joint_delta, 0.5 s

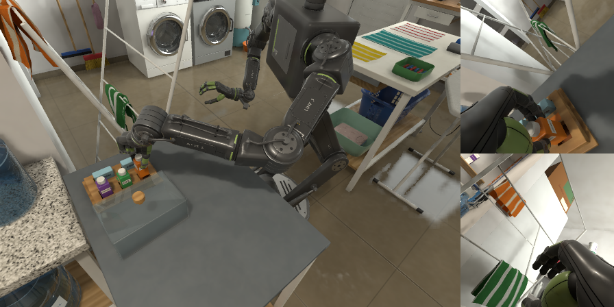R joints -5 55 -70 103 -98 -82 134, 336 -259 819, 91 -1 -42, 42 -1 91, 45, tips 15 17 125, 21 77 125, 4 77 125, -12 77 122, -28 79 110. L joints 62 45 -55 75 85 -64 -47, 596 256 939, 16 9 -98, -46 89 0, 25, tips 15 -26 124, 24 -65 125, 7 -66 125, -10 -43 56, -22 -41 51. Torso joints 447. Base. Camera 471 817 1495, -19 -69 -70, -98 20 6

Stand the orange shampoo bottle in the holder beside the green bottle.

R500500500500500500500499t500500500i500500500m500501500r500500500l500500500 L490501500503498508499485t502478493i498512497m499511496r500501500l500500500 B500500500
